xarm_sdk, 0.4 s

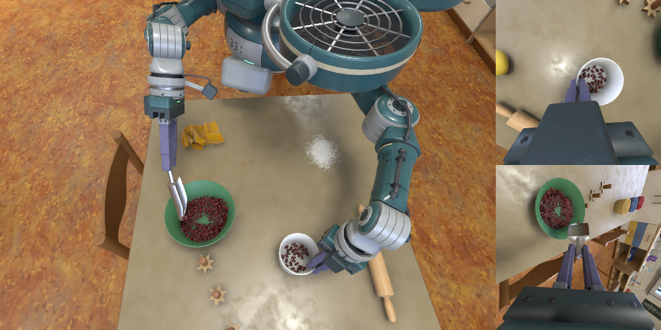R 483 111 778, 52 35 -77, 65 43 63, 14. L 411 461 638, 26 -13 -96, 0 -99 13, 4. Camera 580 422 1249, -37 -34 -86, -67 74 0
right.set_servo_cartesian([482.5, 111.0, 778.0, 140.8, -0.3, 123.7])
right.set_gripper_position(153)
left.set_servo_cartesian([411.0, 461.4, 637.6, 172.1, -14.7, 1.9])
left.set_gripper_position(47)

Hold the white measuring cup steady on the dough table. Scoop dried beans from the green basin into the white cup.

right.set_servo_cartesian([482.6, 111.1, 778.2, 140.7, -0.3, 123.7])
right.set_gripper_position(0)
left.set_servo_cartesian([411.1, 461.5, 637.8, 172.0, -14.7, 1.9])
left.set_gripper_position(0)
